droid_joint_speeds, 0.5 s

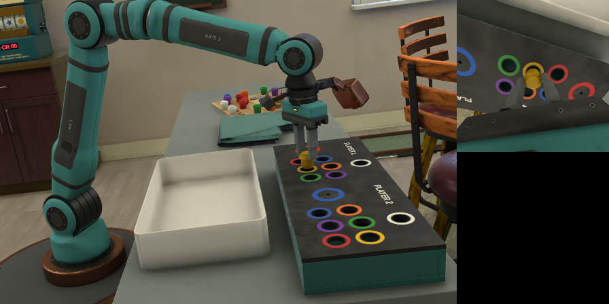R joints 34 18 88 0 74 -54, 697 -433 854, -1 0 -100, -34 94 0, 33. Base. Camera 393 -1473 1238, 11 94 -32, 98 -16 -12

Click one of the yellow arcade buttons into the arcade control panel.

[0.00, 0.02, 0.08, 0.00, -0.10, 0.00, 1.00, 0.000, 0.000, 0.000]
